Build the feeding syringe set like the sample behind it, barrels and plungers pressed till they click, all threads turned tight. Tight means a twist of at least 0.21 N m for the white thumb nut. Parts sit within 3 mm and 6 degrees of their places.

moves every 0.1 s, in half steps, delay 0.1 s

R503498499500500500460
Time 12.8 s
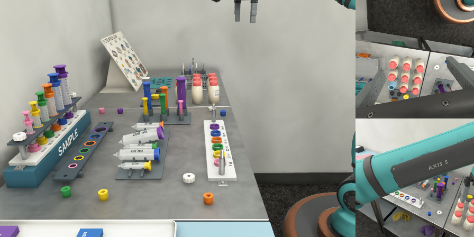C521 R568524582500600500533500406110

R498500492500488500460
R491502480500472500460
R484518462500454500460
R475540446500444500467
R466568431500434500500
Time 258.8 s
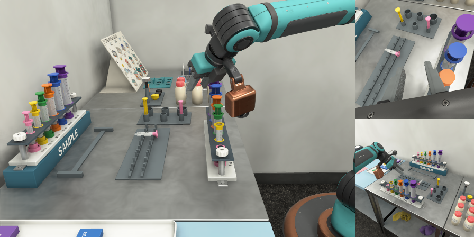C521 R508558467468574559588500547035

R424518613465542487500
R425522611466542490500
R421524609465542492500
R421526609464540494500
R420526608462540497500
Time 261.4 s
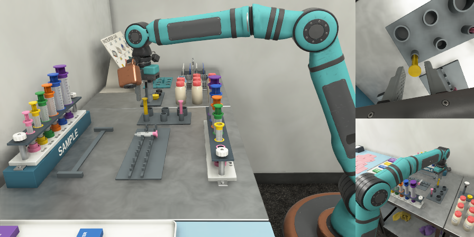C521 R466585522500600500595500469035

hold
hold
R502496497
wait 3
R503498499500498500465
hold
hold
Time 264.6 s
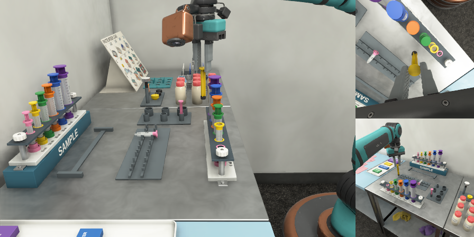C521 R516545453500600501580501441020

R535558456498510499500
R517558477
R507538493
hold
hold
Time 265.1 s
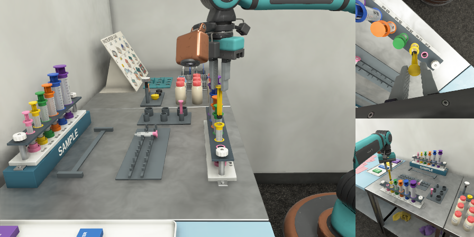C521 R524556443500600500576500435020

R502498501
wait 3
R502498501
hold
hold
R501512503
R502524504500502500500
R502534504
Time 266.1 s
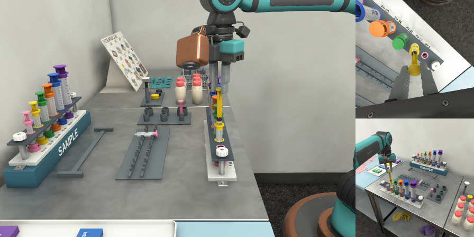C521 R524557443500600500576500435020

R502534501
R502546501
R502560501
R502564501
R502560501
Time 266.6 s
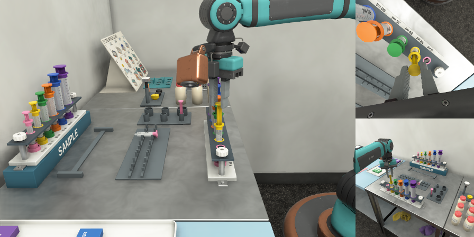C521 R524568444500600500576500435020

R502550501
R502540501
R502524501
hold
R500508500
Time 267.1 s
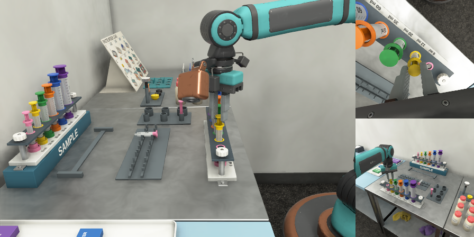C521 R524576444499600500576500435020

R500500500
R502498501
hold
R503498502501500503500
hold
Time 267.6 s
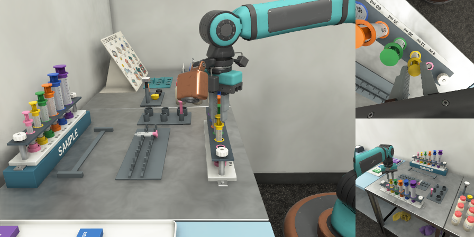C521 R524576444500600500576500435020

R502498501
R502498501500500500512
hold
hold
hold
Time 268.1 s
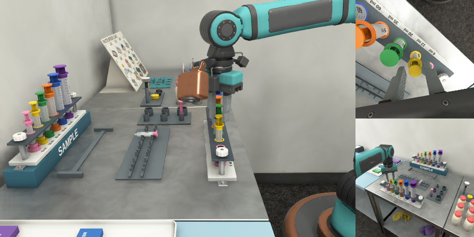C521 R524576444500600500576500435032

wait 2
R500476500500502500500
R495454504499506502500
R477448518494518506500
R454460539490532512500
R424484563487546518500
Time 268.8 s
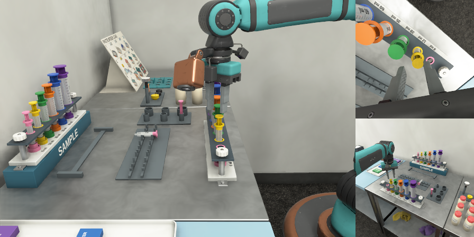C521 R521569445498600498571500430032

R404506581484554521500
R390528591485558524500
R387542596488560526500
R390552596493558526500
R393556593495556527500
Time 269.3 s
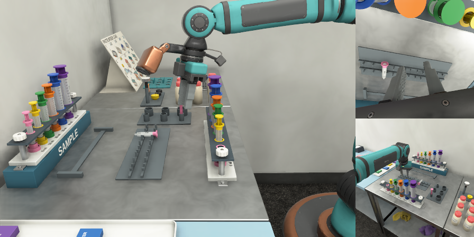C521 R498573464479597492535500407032

R402560587496552526500
R414562576498548525500
R440560554500538519500
R465550532500528514500
R486530515502516508500
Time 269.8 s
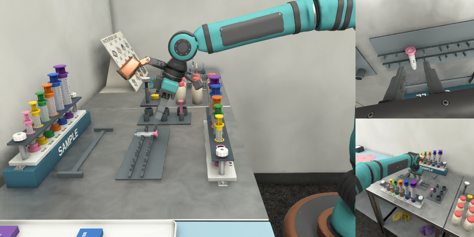C521 R479587481461592500499499400032

hold
hold
hold
hold
hold
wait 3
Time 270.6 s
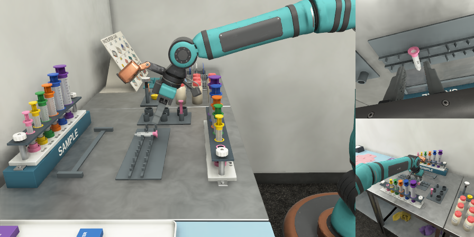C521 R478590482459591502495500400032

R500518496
R502538494
R502550494
R502544497
R503538499
R503534499
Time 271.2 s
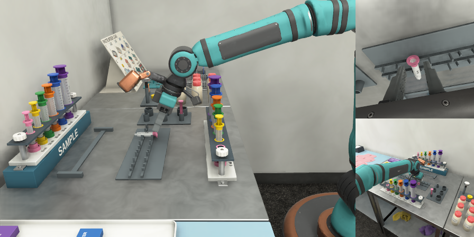C521 R477597481459591502495500400032

R502522501
hold
R503500499
hold
hold
R501498498500500500468
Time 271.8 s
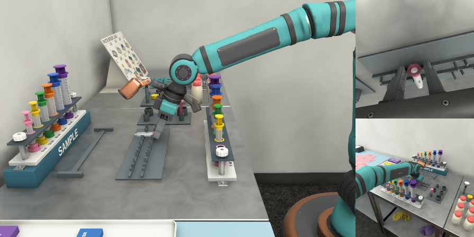C521 R478602481459591502495500400032

hold
hold
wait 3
R503474499
R504450498500496500500
R510428492501482491500
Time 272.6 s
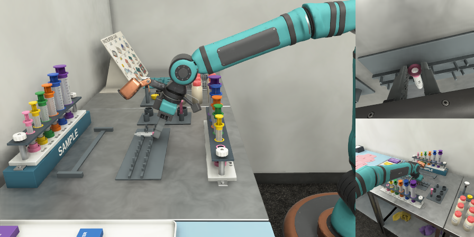C521 R477602481459591502495500400023

R520422484500464481500
R534420469504446472500
R549418456505434465500
R563418445511428464500
R568424441515428462500
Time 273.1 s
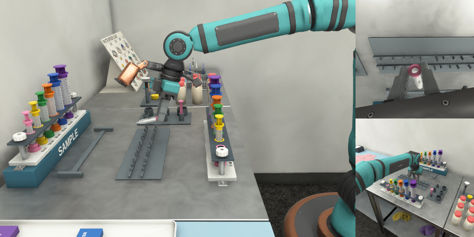C521 R483585477474596495524501403023

R571430441518428464500
R571436441523426465500
R570440442527426469500
R569442444530426472500
R568448446532428475500
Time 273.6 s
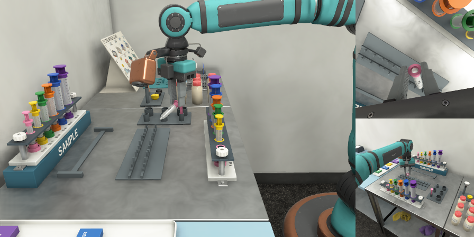C521 R497570464501600504573502432023

R564452448534428479500
R560458450537428486500
R554462452538428489500
R551466454539428494500
R545472455539428499500
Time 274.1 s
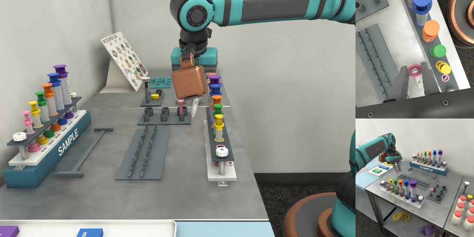C521 R511560453505594534598501483023

R540478459538428503500
R537484460538428507500
R531490463537428512500
R526496462534428517500
R520504465532428520500
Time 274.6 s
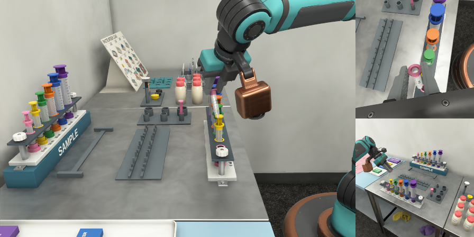C521 R520556443476579556592500539023

R516512467530426524500
R512522470528426527500
R508530472523426531500
R503542476517428532500
R500550481513432532500
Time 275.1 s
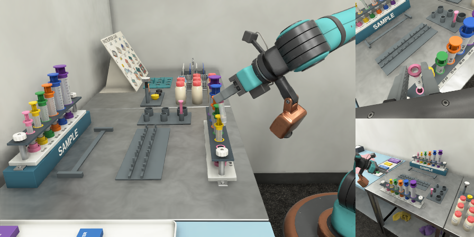C521 R523559436432557547556500583023

R500554486508448524500
R501550491505466515500
R500532496501484506500
R500514500501494503500
hold
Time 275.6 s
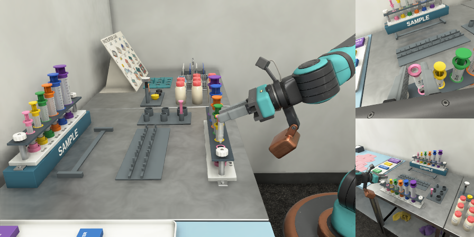C521 R523570432411541522524500597023

hold
hold
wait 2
R502498504
R501498506
hold
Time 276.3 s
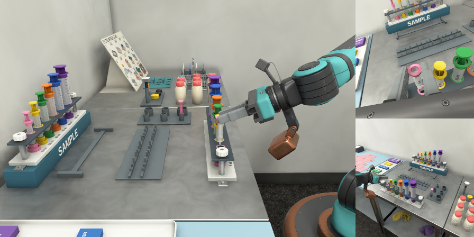C521 R522570433411540521523500597023

hold
hold
R503514499
R503532499
R503548499
R502550501
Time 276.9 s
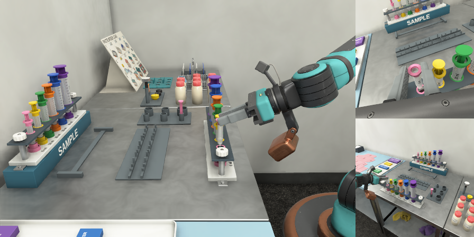C521 R522573433411540521523500597023

R502544501
R502534501
R502530501
R502526501
R500524500498500496500
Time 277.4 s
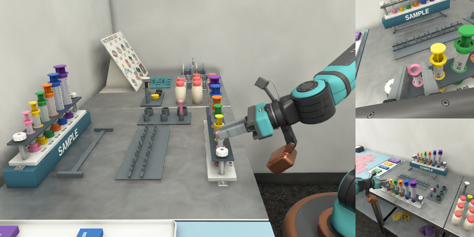C521 R523582433410539521523499597023

R500514500
R500506500
R500498500
R500496500
hold
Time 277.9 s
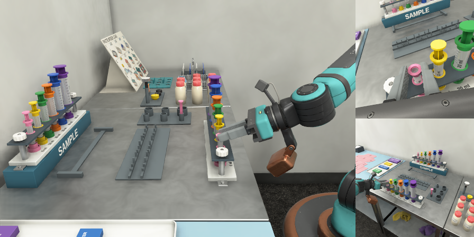C521 R523583433411540521523500597023

hold
R502496501499498502510
R502496501499498502509
hold
hold
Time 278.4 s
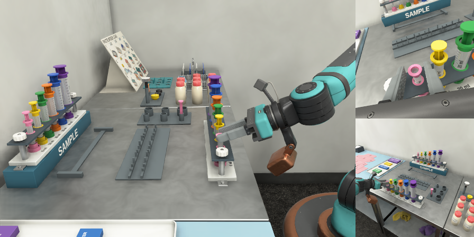C521 R522583433411541520522500597032

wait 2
R502474501500502500500
R502446501499502497500
R502418508497508493500
R499406521496514488500
R489398550492526479500
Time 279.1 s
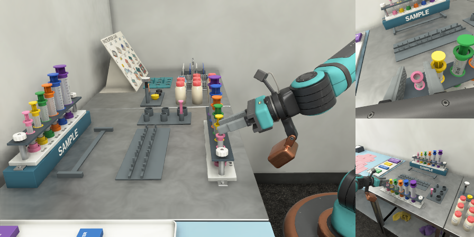C521 R522575433412542522524500597032

R482398581490534470500
R476414613485544464500
R470440633480550461500
R466470647474556460500
R463492652471556460500
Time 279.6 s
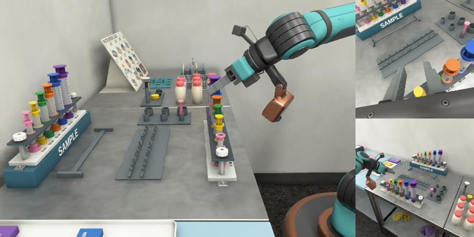C521 R518555452432563538549501587032

R465510653467558462500
R465522653465558466500
R465534648461558468500
R463542645461556473500
R463550640458554476500
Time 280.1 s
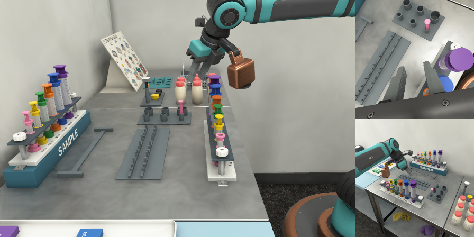C521 R509558485472588538581501559032

R462556635458554480500
R465560622457552485500
R469562606460548489500
R479556574467538493500
R487546544477528495500
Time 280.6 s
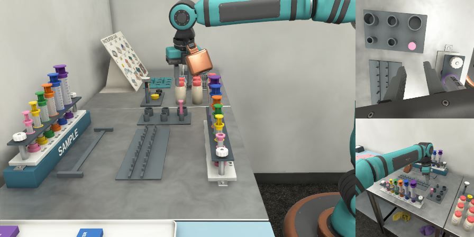C521 R501571513497599511598501521032

R496526517487516499500
R500510504
hold
hold
hold
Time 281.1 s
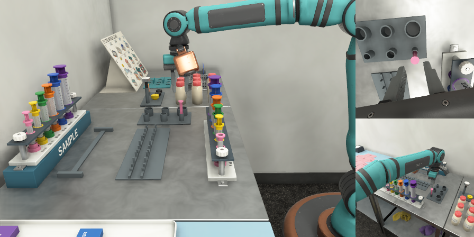C521 R499577519500600500600500508032

hold
R504496498
R503496495
hold
R502498497
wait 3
R504516500
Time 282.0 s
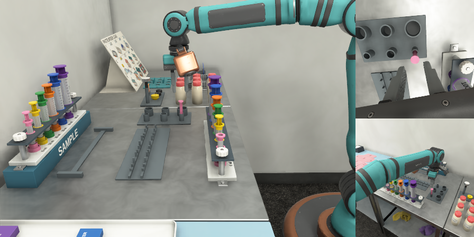C521 R499577519500600500600500508032

R505532503
R503544502
R503542499
R503536499
R503530499
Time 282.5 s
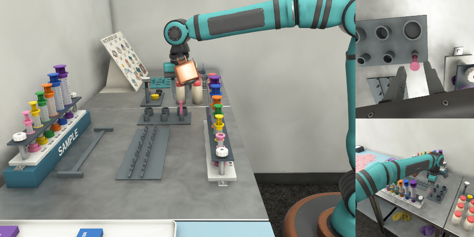C521 R499585519500600500600500508032

R503518499
hold
hold
hold
R503496499500502500468
hold
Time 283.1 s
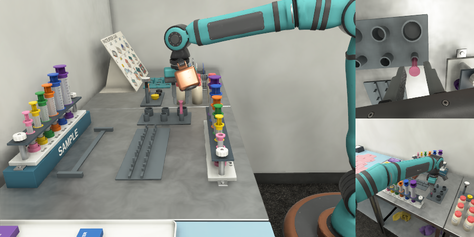C521 R499588519500600500600500508032

hold
hold
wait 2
R503474499
R502450497
R505426489
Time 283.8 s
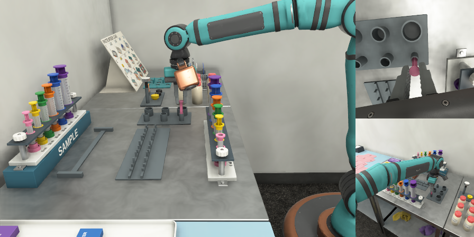C521 R499588519500600500600500507017

R509420475
R519416441
R527416408
R536418380
R539422371
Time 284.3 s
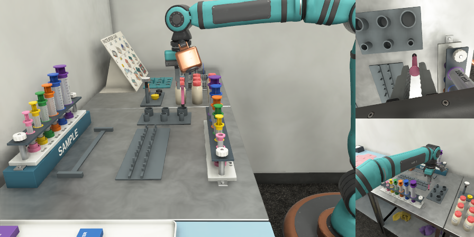C521 R501571511500600500600500507017

R540430367
R541436365
R541442360
R542446359
R542452356
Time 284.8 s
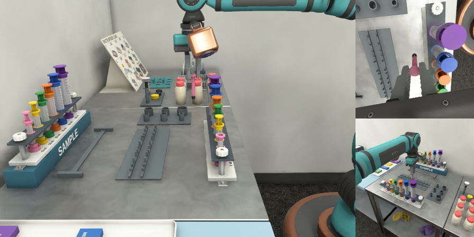C521 R510555481500600501600500507017

R543462354
R544480353
R543500354
R540530367
R533556388
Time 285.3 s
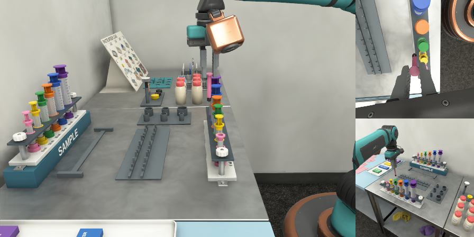C521 R519549449500600501600500507017

R521568426
R511564460
R504542486
R502520497
hold
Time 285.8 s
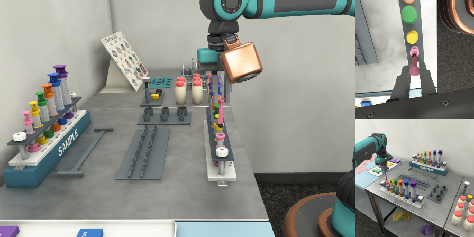C521 R524561433500600500600500507017

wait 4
R501498503
hold
hold
hold
R503510499500498500500
